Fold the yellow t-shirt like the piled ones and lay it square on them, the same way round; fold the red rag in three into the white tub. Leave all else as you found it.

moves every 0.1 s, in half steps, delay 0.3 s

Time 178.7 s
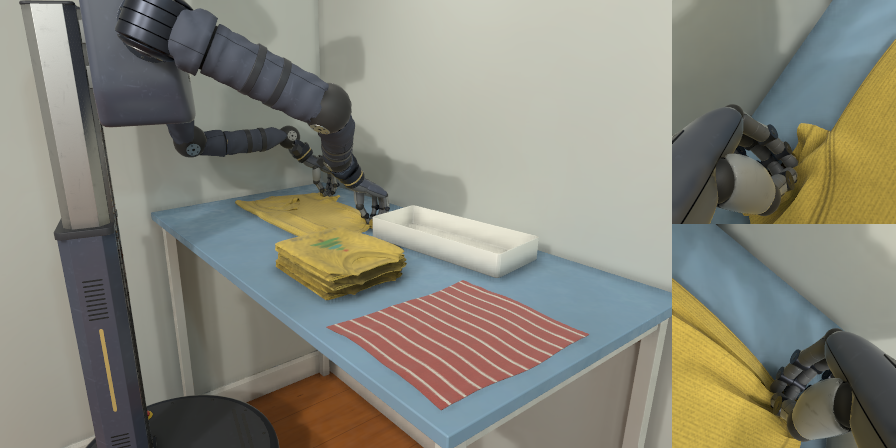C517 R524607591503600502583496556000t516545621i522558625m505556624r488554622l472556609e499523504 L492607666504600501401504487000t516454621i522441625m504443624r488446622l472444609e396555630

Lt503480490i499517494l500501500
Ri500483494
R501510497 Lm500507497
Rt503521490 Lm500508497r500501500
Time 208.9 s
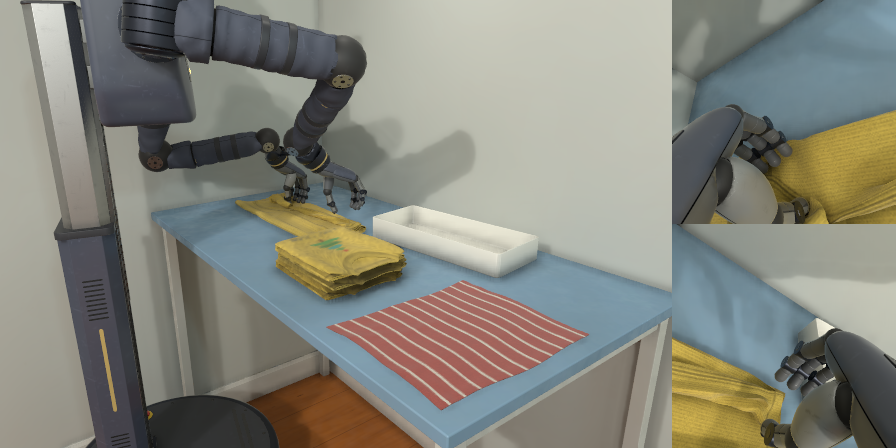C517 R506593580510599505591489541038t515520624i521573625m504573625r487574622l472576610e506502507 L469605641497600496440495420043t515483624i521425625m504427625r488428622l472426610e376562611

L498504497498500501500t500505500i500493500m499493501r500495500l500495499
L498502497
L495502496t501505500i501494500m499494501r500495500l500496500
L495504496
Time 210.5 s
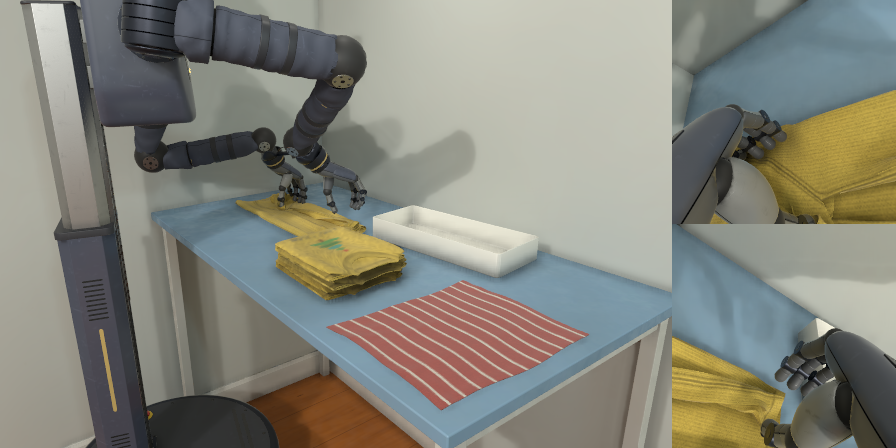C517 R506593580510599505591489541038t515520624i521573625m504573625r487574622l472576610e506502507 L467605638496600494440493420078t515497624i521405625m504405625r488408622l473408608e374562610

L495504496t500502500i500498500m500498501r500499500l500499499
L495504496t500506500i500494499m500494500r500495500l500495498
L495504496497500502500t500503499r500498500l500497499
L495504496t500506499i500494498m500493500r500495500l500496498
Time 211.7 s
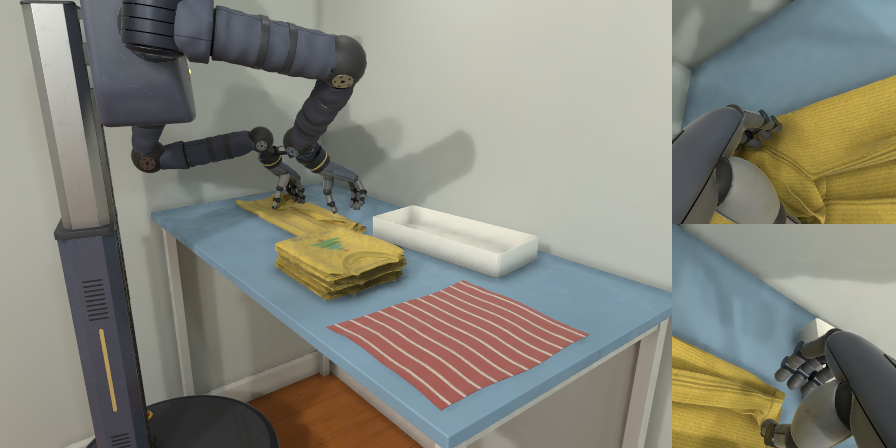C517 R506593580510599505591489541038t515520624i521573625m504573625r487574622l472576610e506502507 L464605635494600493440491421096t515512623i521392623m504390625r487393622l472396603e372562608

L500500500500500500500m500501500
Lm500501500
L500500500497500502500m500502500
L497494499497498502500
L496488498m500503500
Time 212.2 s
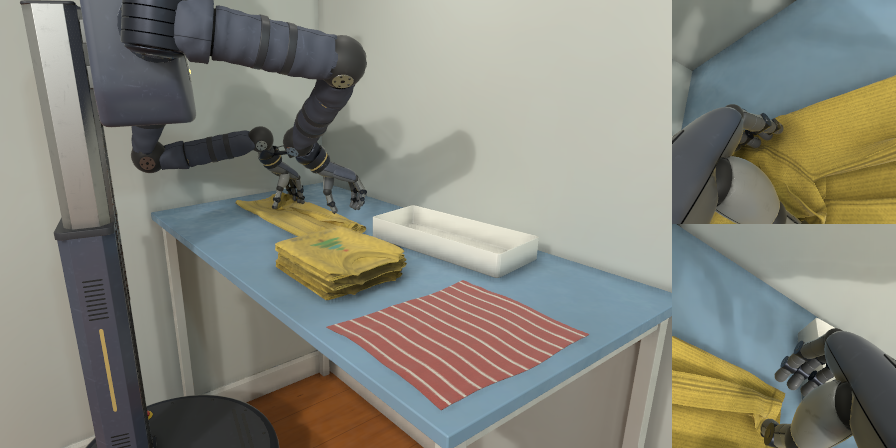C517 R506593580510599505591489541038t515520624i521573625m504573625r487574622l472576610e506502507 L464604635494600494440491421096t515512623i521394624m504391626r487393622l472396602e372562608

L495480496500498500500
L493474497502498499500
L492472498502498499500
L492470498502496499500
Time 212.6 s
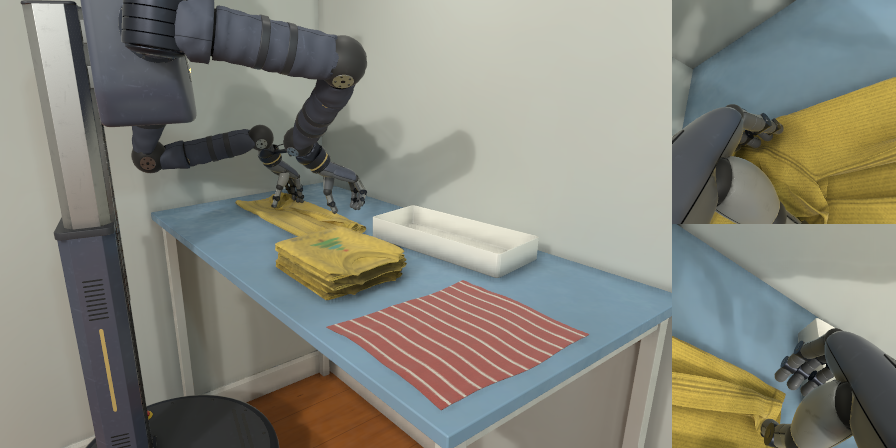C517 R506593580510599505591489541038t515520624i521573625m504573625r487574622l472576610e506502507 L464603634493599492441490420096t515512623i521394624m504392625r487393622l472396602e372562608

L491468496502496499500
L490468495
L490472495502498499500
L490474495502496499500
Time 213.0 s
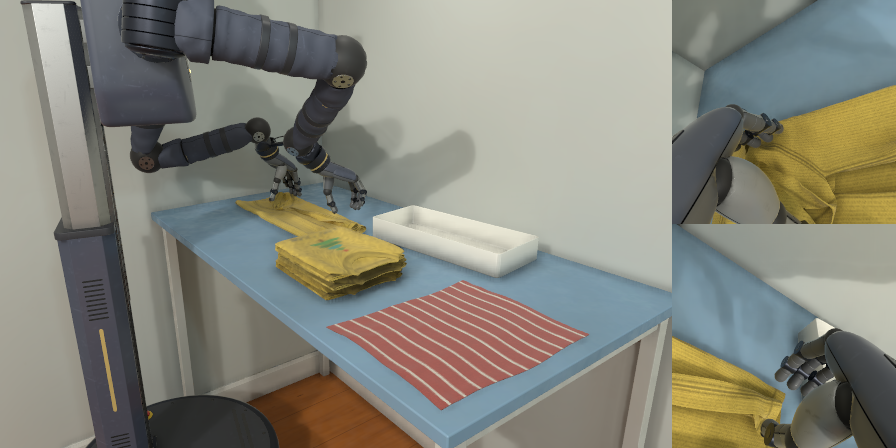C517 R506593580510599505591489541038t515520624i521573625m504573625r487574622l472576610e506502507 L462597634495600493442491419096t515512623i521394624m504394625r487393622l472396602e371562608

L491478496
L491482496
L493488497500500500500
L494492499502498499500
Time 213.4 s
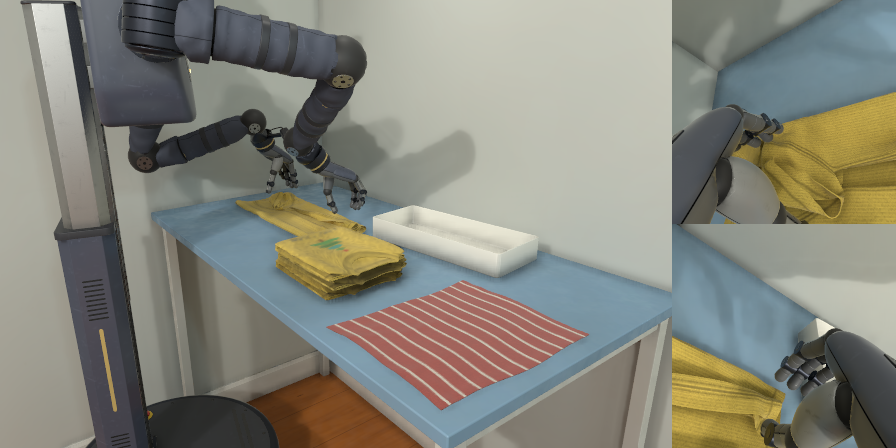C517 R506593580510599505591489541038t515520624i521573625m504573625r487574622l472576610e506502507 L460591633496600494444493417096t515512623i521394624m504394625r487393622l472396602e370562607

hold
hold
Rt500501500r500499500 Li500501500m500501500r500501500l500501500
Rt501503500i500499500l500499500 Lt500498501i500502501r500503500l500501501
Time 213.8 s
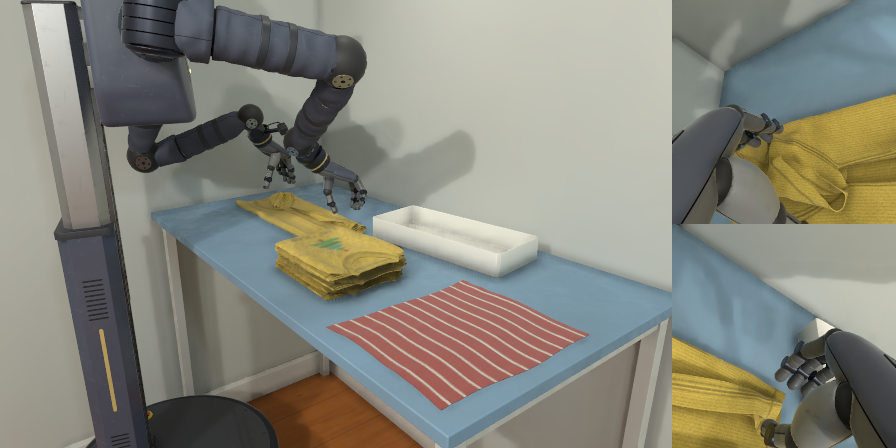C517 R506593580510599505591489541038t515520624i521573625m504573625r487574622l472576610e506502507 L458588632496600495445494417096t515512623i521394624m504394625r487393622l472396602e369562607

Rt501508499i500496499m500499500 L501498502t500490503i500505502m500504501r500505500l500503502
R499498503498498501500t500502500i500499500m500500501r500499500 L502498503t500495501i500504501m500505500r500504500
R499498506498496501500t500505499i500497500m500498500r500498500l500498500 L501498506t500493502i500508502m500503501r500505500l500503502
R499498506498494501500t500499500i500501500m500499500 L500498507t500500499i500500499m500502500r500503500
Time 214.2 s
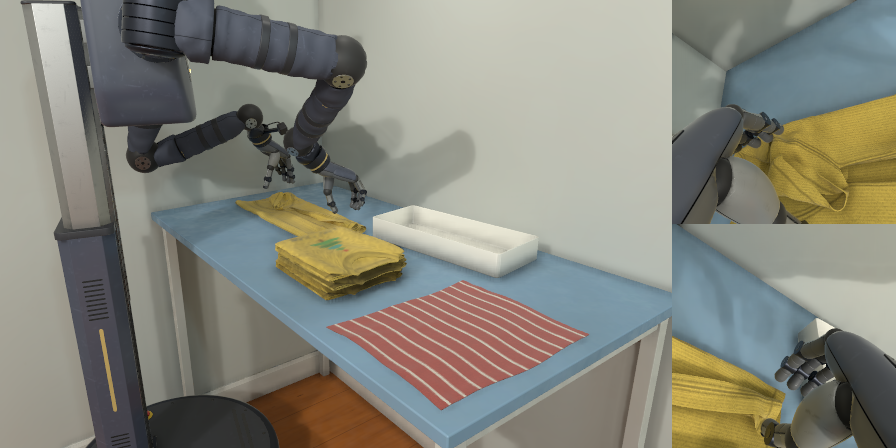C517 R506593580510599505591489541037t515521624i521573625m504573625r487573622l472575610e506502507 L458588632496600495445494417096t515512623i521395624m504394625r487395622l473398604e369562607

R499498506498494501500t500504500i500498500l500498500e502504492 L501498509t500498500i500498499m500504500r500505500l500503502
R500496507500492500500t500499501i499500500r500499500e500510493 L502498511500502500500i500495498m500503499r500504500
R501498509500492500500t500503500i500497500m500498500r500498500l500498500 L503498512t500497499i500500498m500504499r500505500l500503502
R499498510499490503500t500499500i500500501m500499500r500499500 L503498512i500503498m500505500r500504500l500503501
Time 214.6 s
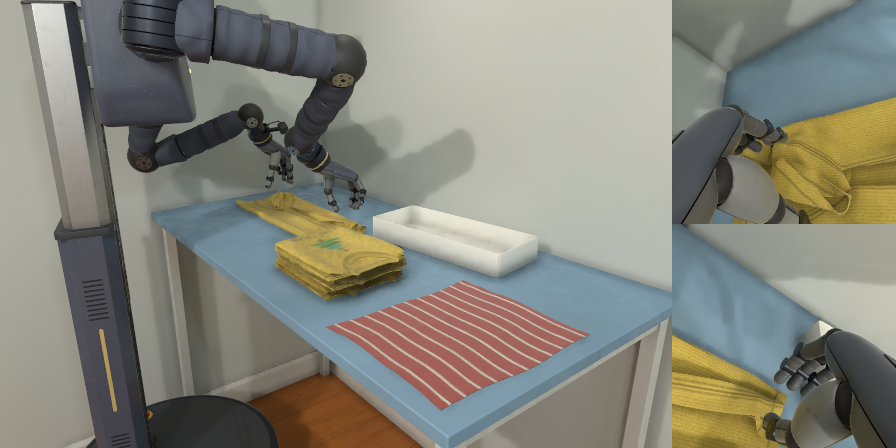C517 R506593581509600504590490543030t515526623i521570625m504572625r487571622l472573610e506501508 L459587633496600495445494417087t515503625i521406627m504398626r488401622l472401605e370562608

R497498511499488503500t500505499i500498500m500498500r500498500e501502494 L504498514t500497499m500505500r500505500l500504502
R499498510498488501500t500499500i500501500m500499500r500499500e501504494 L503498517t500495500i500501499m500506500r500504500
R499498510497488502500t500504499i500497499r500498500l501498500e500500500 L503498517t500494500i500504500m500505500r500505500l500505502
R498496513497486502500t500498501i500499500r500499500e500500500 L504500514t500494500i500505500m500505500r500504500
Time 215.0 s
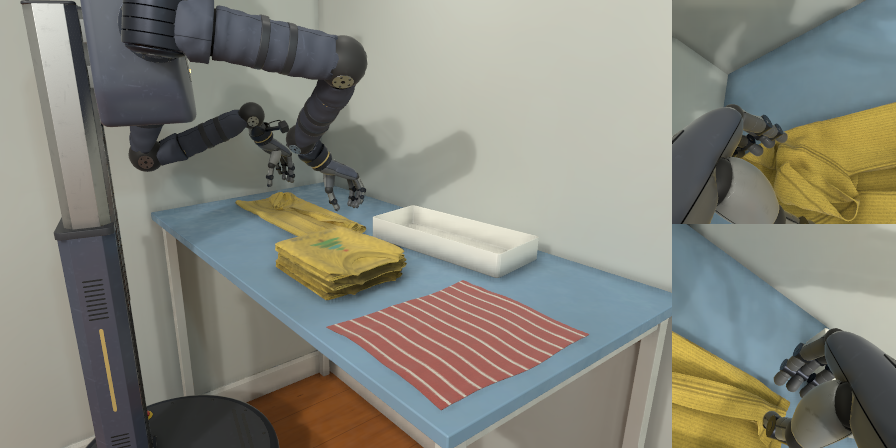C517 R506592583508600504587491549028t515527624i521569625m504571625r487570622l472572610e506502507 L459587636496600495444494417081t515501624i521407626m504404625r488406622l472405607e370561609

R498498515499486503500t500503500i500497500m500499500r500498500e501502497 L505500516501502497500t500494500m500505500r500505500l500505501
R498500513499486503500t500498501i500501500r500499500e501500497 L503500517t500495500i500505500m500505500r500504500
R500498512498484501500t500505499i500497500m500498500r500498500l500498500 L502502518t500495500i500502500m500501500r500505500l500504500
R498498513498484501500t500499500i500499500m500497500r500499500 L503502517t501486500i500507500m500503500r500504500l500503500
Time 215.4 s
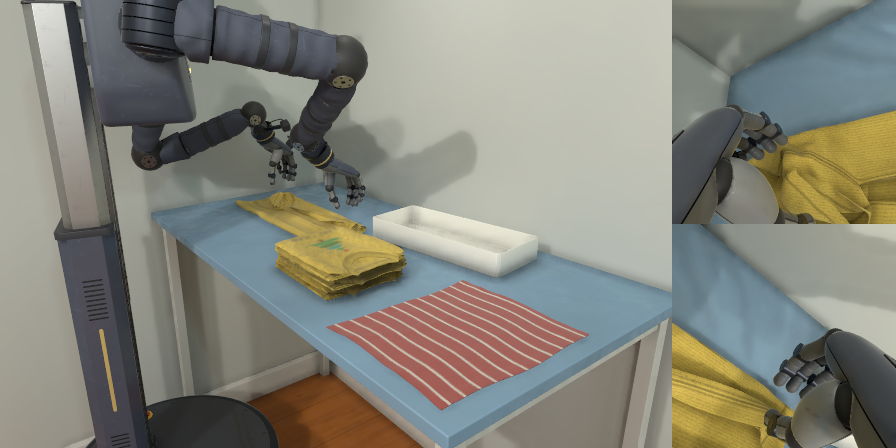C517 R506592586506600502581494558024t515529623i521567625m504570625r487568622l473570610e507502506 L460587639496600495444494417070t515495624i521411625m504410625r488412622l472410609e371561611

R498500513498484504500t500502500m500499500r500498500e501504497 L505502516t500495500i500505500m500505500r500505500l500504500
R500502512498484504500t501508498i500496499m500498499r500499500e500510493 L505502516502502499500t500497500i500505500r500504500l500504500
R500502512499484503500t500499500i500499500m500499500r500498500l500498500e500508496 L503504517t500499500i500505500m500505500r500505500
R497502511498484501500t500503500i500497500m500498500r500499500e499506498 L503504517t500498500i500505500m500505500r500504500l500503500
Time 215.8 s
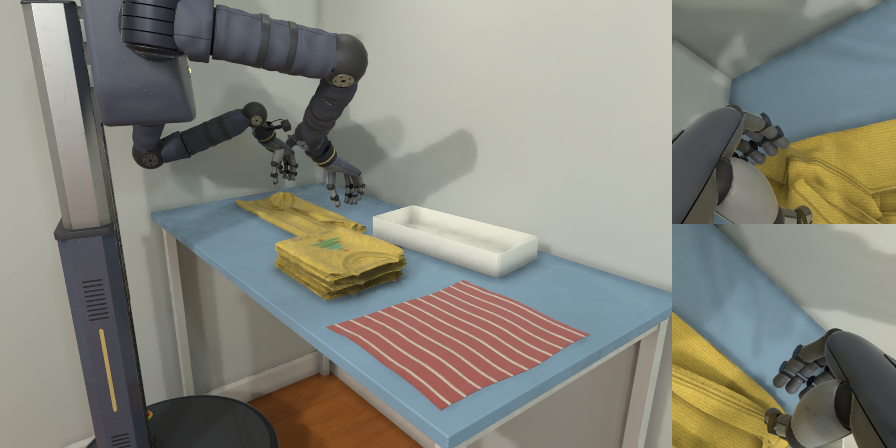C517 R505592589505600502574495567021t515531624i521565625m504568625r487566622l473568610e507501506 L461587643497600495443494418058t515487624i521416625m504414625r488417622l473416610e371560613

R499504510497486502500t499496502i500500501r500498500e499508498 L505504516t500497500i500505500m500505500r500505500l500503500
R501502509498486504500t500501500m499500500r500499500e499510498 L504506514t500497500i500505500m500505500r500504500l500503500
R501502509499486503500t500507498i500496499m500498500r500499500l500498500e500508496 L503508512500502500500t500496500i500505500m500505500r500505500l500503500
R501504509498486501500t500501500i500499500m500501500r500499500 L502506511t500496500i500504500m500505500r500504500l500503500
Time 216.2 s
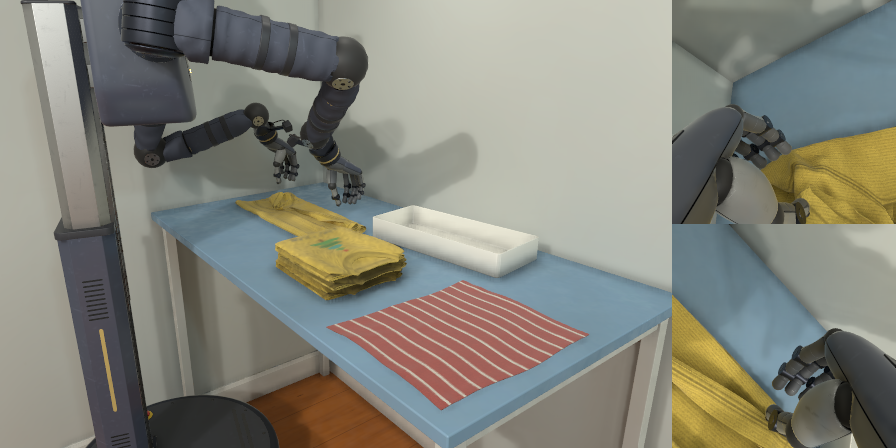C517 R505592591502600501566498575017t516533623i521563625m504566625r487564622l473566610e507502505 L462588647498600496443495418046t515483624i521423625m504421625r488423622l472420610e372560615

R500504507498486501500t500503499i500497499m500499500r500498500 L502506511t500496500i500505500m500505500r500505500l500504500
R500502507498488501500t500496501i500500501m500497500 L504506510t500496500m500505500r500504500l500504500
R500504507499490503500t500501500i500499500m500499500r500498500l500498500e498506501 L504506510t500496500i500505500m500505500r500505500l500504500
R501504506499490503500t501507498i500496499m500498499r500499500e498514497 L503506508502500499500t500496500i500504500m500505500r500504500l500504500
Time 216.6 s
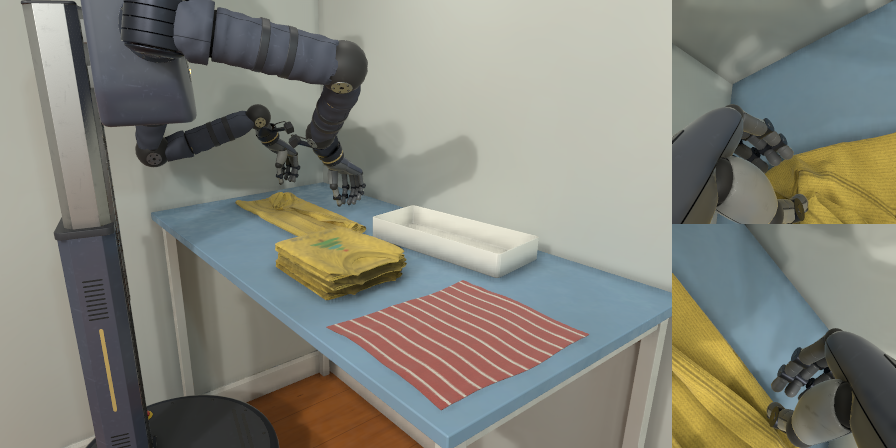C517 R505593593500600499557501582011t515536623i521561625m504564625r487563621l473565610e506504505 L463589650497600496442495419036t515479624i521429625m504427625r488428622l472424610e372559616

R502504503498490501500t500498501i500499500m500500501r500499500 L503506508t500496500i500505500m500505500r500505500l500505500
R499502503498492501500t500502499i500497499m500499500r500499500 L501506506t500496500i501504500m500505500r500504500l500505500
R500502504498494501500t499497502i500500501m500498501r500498500l500499500 L501504506500502500500t500496500i501506500m500505500r500505500l500505500
R501504502498494501500t500501500i500499500m500499500 L500504504t499496500m500505500r500504500l500506500
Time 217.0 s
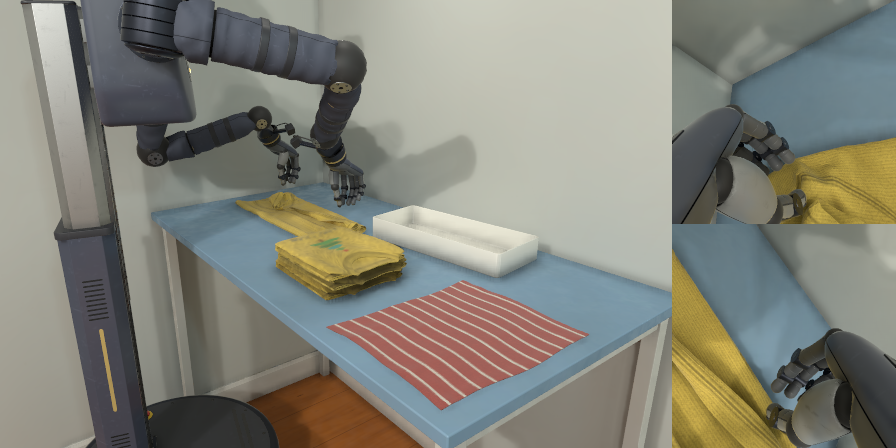C517 R505594595499600498550502586010t516537623i521559625m504563625r487561621l472563610e506504506 L463591652498600496442496419026t515474624i520434626m504434625r488434622l472429610e373559617

R499502503t500507498i500496499m500498499 Lt499496500i500503500l500505500
R501500502500496500500t500501500i500499500m500499500 L501502502t500496500
Rt500505498i500497499m500498499 Lt500498499i499502499
Rt499495502i500503501m500498501 Lt501493498i499504498m500502499
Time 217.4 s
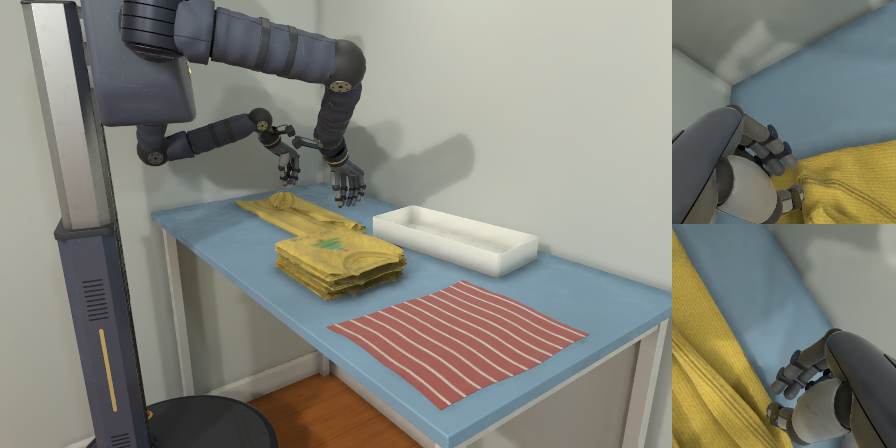C517 R505595595498600496545504589009t515536624i521558625m504561625r487559621l472562610e506503507 L464592653498600496441496419015t515470624i521441626m504440625r488440622l472435610e373559617

Lt500498500i500501500m500501500
Rt500495502 Lt500495499i500502500m500501500
Lt500493498i500503499m500502499
Lt500502501i500498500m500499500
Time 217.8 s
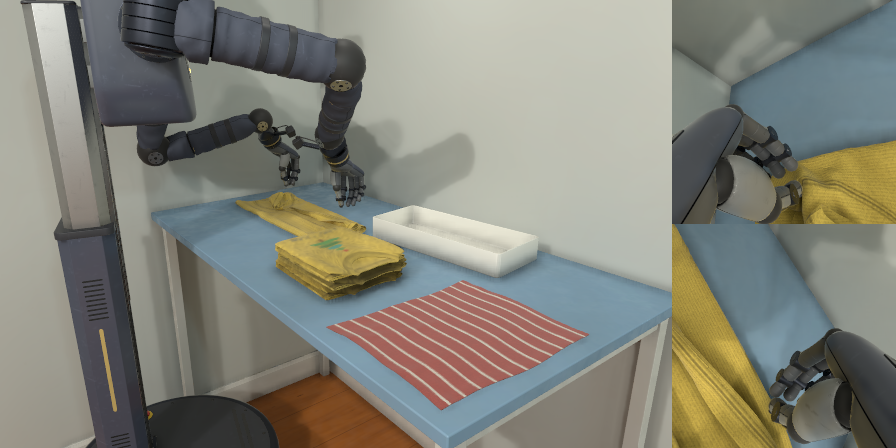C517 R505595596498600496544504590002t515540623i521555624m504559625r487559621l472561610e506503507 L464592653498600496441496419008t515465624i521443625m504442625r488441622l472439610e373559617

R500504500 L499502498
R498506501 L499506498
R499510503 L498514497
R498514504 L499518494
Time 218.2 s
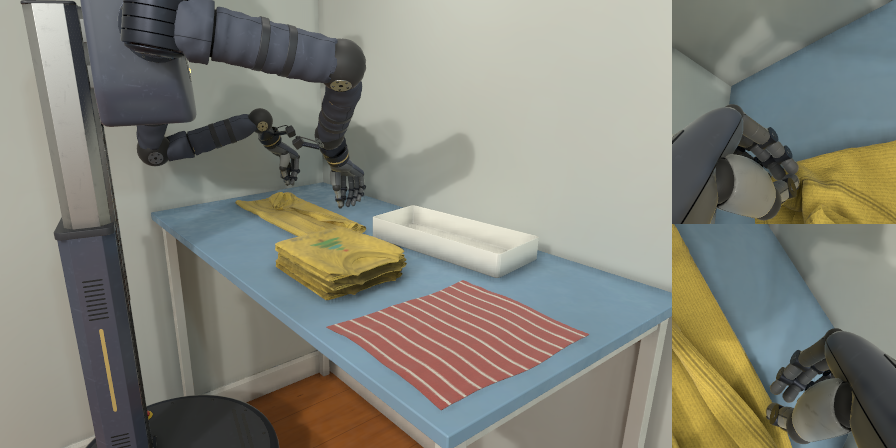C517 R505595596498600496544504590008t515536625i521558625m504559626r487559621l472561610e506503507 L464592653498600496441496419000t515460622i521446624m504444624r488441622l472439610e373559617

R498520504 L499522494
R498522504 L497526495
R499522503 L497528495
R499522503 L498524497502498499500
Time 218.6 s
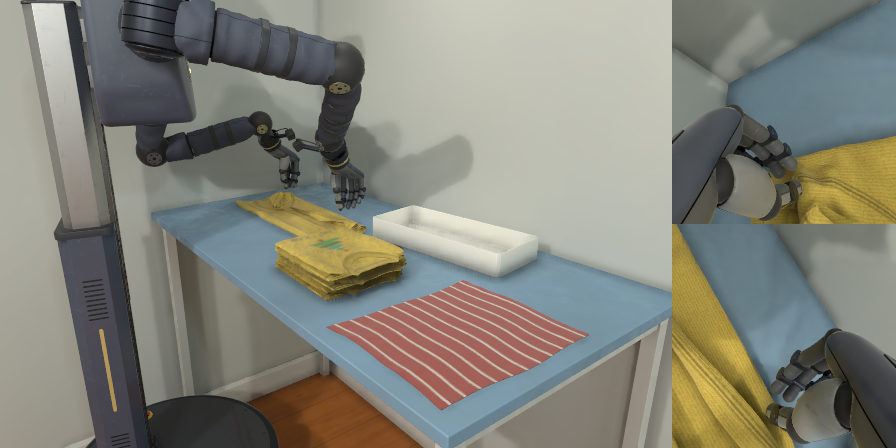C517 R505597596498600496544504590008t515536625i521558625m504559626r487559621l472561610e505505508 L464595653498600496441496419008t515465624i521442625m504442625r488441622l472439610e372559616

R498520501 L499522498e496500498
R498516501 L499518498
R500512500 L499512498
R500508500 L499508498
